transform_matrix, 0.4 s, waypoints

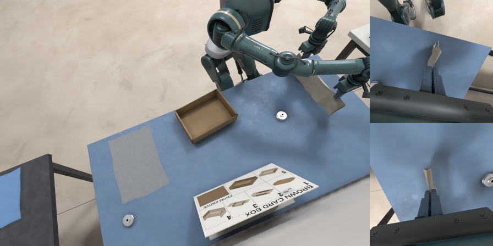R 618 -63 915, 1 0 -100, -44 -90 0, 2. L 388 49 914, 0 -1 -100, 44 90 -1, 2. Base. Camera 484 -865 1776, -36 24 -90, 74 67 -11
right matrix: 0.900 -0.436 0.006 0.618 -0.436 -0.900 -0.003 -0.063 0.007 0.001 -1.000 0.915; gripper: 0.002
left matrix: -0.897 0.443 -0.003 0.388 0.443 0.897 -0.010 0.049 -0.002 -0.010 -1.000 0.914; gripper: 0.002
base: 0.000 0.000 0.000

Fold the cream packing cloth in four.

right matrix: 0.896 -0.443 0.001 0.616 -0.443 -0.896 0.004 -0.067 -0.001 -0.004 -1.000 0.912; gripper: 0.004
left matrix: -0.897 0.443 -0.001 0.385 0.443 0.897 0.002 0.045 0.002 0.002 -1.000 0.911; gripper: 0.004
